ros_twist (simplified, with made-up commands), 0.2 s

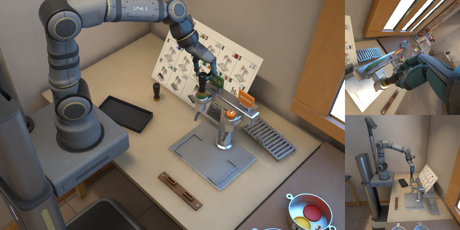R 405 -194 345, 0 -1 -100, 24 -97 1, 18, tips 7 23 104, 20 51 105, 6 55 105. Base. Camera -340 -810 1198, 48 48 -73, 72 -70 1

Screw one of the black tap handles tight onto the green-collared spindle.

twist: {linear: {x: 0.005, y: 0.002, z: -0.005}, angular: {x: -0.01, y: -0.01, z: 0.25}}
gripper: {position: 0.003}
thumb: {thumb_x: 0.008, thumb_y: 0.000, thumb_z: -0.005}
index: {index_x: 0.000, index_y: 0.000, index_z: 0.000}
middle: {middle_x: 0.000, middle_y: 0.000, middle_z: 0.000}
cmd_vel: {linear: {x: 0.000, y: 0.000}, angular: {z: 0.00}}
